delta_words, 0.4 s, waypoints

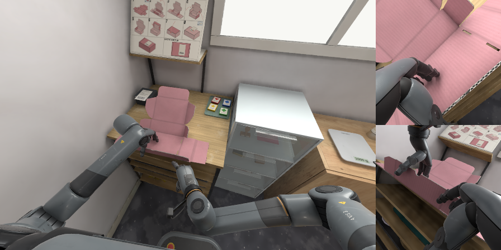R -48 605 261, -32 86 39, -11 -44 89, 69, tips 17 -13 122, 29 102 125, 6 44 75, -13 40 67. L -198 595 408, -9 98 -19, -34 -21 -91, 96, tips 17 13 121, 29 -106 124, 6 -112 124, -18 -107 121. Base. Camera 1377, 0 73 68, 100 0 0

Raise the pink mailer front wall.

R right 32 down 12 near 9 tipnear 2 cw 1 tipleft 4 open 1t500500500i501503500m500500500r500500500 L down 13 near 2 tipnear 3 tipleft 1t499499500i500500500m500500501r500500500 B500500500
